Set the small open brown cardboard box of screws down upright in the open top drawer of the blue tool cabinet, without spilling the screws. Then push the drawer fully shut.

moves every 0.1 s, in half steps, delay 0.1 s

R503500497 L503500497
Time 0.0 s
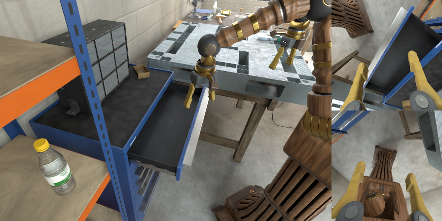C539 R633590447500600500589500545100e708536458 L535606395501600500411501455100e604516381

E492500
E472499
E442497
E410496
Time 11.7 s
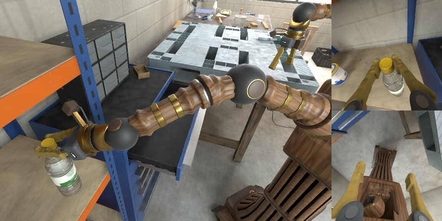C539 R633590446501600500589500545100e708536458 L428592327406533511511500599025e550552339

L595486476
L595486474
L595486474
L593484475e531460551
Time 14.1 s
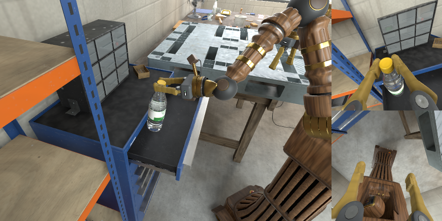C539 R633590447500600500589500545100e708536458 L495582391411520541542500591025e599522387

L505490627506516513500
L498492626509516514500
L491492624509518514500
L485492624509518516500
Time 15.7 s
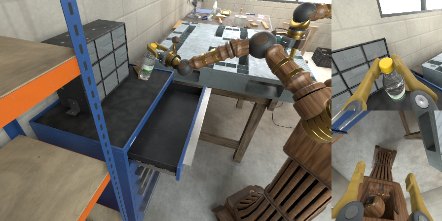C539 R633590447500600500589500545100e708536458 L484581477431482570572500570025e589557413

L490490575512512511500
L494492546
L497494522
L501494504
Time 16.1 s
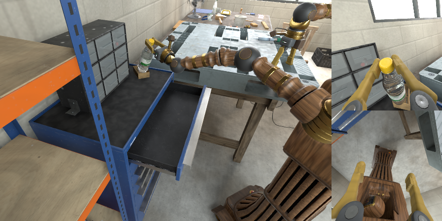C539 R633591447500600500589500545100e708536458 L481581493437475574576499565024e581570413

L504492492503500503500
hold
hold
hold
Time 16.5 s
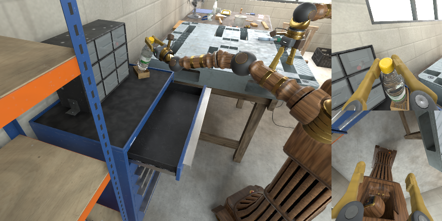C539 R633590447500600500589500545100e708536458 L481580496439473574577500563024e578573412

L502504479
hold
L497508484501496502500
L498508492
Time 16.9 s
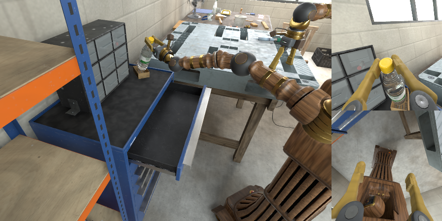C539 R633590447500600500589500545100e708536458 L481580496439473574577500563024e578573412

L498508492
L502504487
hold
hold
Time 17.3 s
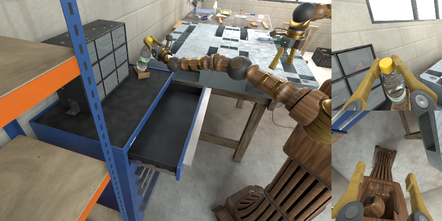C539 R632591447500600500589500545100e708536458 L479581497438472574577500564024e575578410

hold
hold
hold
hold
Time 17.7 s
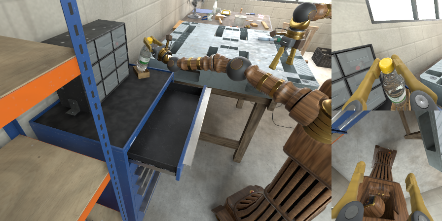C539 R633590447500600500589500545100e708536458 L479581498438472574577500564024e575578410

L511508475
L511516475
L513524475
L513526475
